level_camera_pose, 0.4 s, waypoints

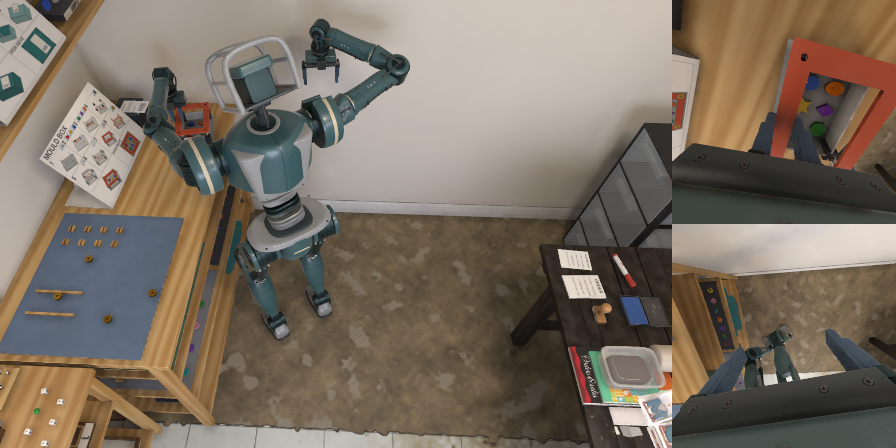R -59 1115 1498, -1 100 1, 99 1 12, 110. L -667 1305 1494, 0 100 -2, 99 0 17, 24. Base. Camera 1402, 0 81 59, 100 0 0
R485779624499600501599501512110 L333826624500600498599500517024 B500500500

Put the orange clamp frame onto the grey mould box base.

L333827624501600498599499517000
